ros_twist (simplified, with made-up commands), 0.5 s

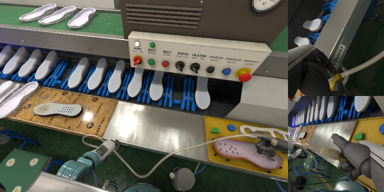R 339 -359 132, -65 75 -9, 68 53 -51, 0, tips 65 96 79, 22 46 66, 5 45 59. L 286 210 -28, 21 13 -97, -91 39 -14, 9, tips 18 -29 106, 18 -64 108, 6 -44 74. Base. Head 12 50. Camera 148 17 588, 63 13 -76, 21 -98 0

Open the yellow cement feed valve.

right_twist: {linear: {x: 0.004, y: 0.085, z: 0.001}, angular: {x: 0.00, y: 0.00, z: 0.00}}
right_gripper: {position: 0.000}
right_thumb: {thumb_x: 0.000, thumb_y: 0.000, thumb_z: 0.000}
right_index: {index_x: 0.000, index_y: 0.000, index_z: 0.000}
right_middle: {middle_x: 0.000, middle_y: 0.000, middle_z: 0.000}
left_twist: {linear: {x: 0.000, y: 0.000, z: 0.000}, angular: {x: 0.00, y: 0.00, z: 0.00}}
left_gripper: {position: 0.000}
left_thumb: {thumb_x: 0.000, thumb_y: 0.000, thumb_z: 0.000}
left_index: {index_x: 0.000, index_y: 0.000, index_z: 0.000}
left_middle: {middle_x: 0.000, middle_y: 0.000, middle_z: 0.000}
cmd_vel: {linear: {x: 0.000, y: 0.000}, angular: {z: 0.000}}
head: {pan: 0.00, tilt: 0.00}
